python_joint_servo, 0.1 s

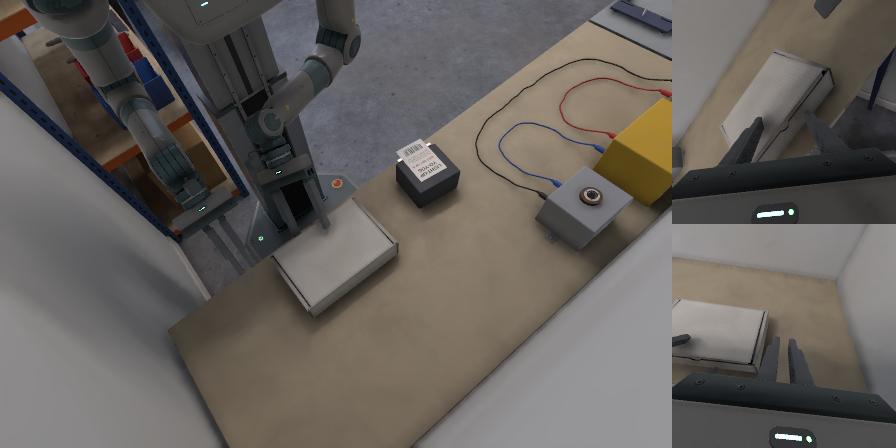R joints -39 4 5 134 5 -45 1, 360 -283 132, 77 -2 -64, -2 -100 0, 16. L joints -7 5 -68 107 -44 -71 22, 343 -108 70, 72 -17 -68, -57 -70 -43, 78. Torso joints 916. Base. Camera 818 -243 908, -45 19 -87, 60 79 -14
right.servo_j([-0.687, 0.062, 0.084, 2.346, 0.095, -0.789, 0.011])
right.gripper.move(0.016)
left.servo_j([-0.125, 0.091, -1.180, 1.862, -0.759, -1.238, 0.379])
left.gripper.move(0.078)
torso.move(0.916)
base.move(0.000, 0.000, 0.000)

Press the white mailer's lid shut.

left.servo_j([-0.122, 0.089, -1.172, 1.832, -0.740, -1.223, 0.387])
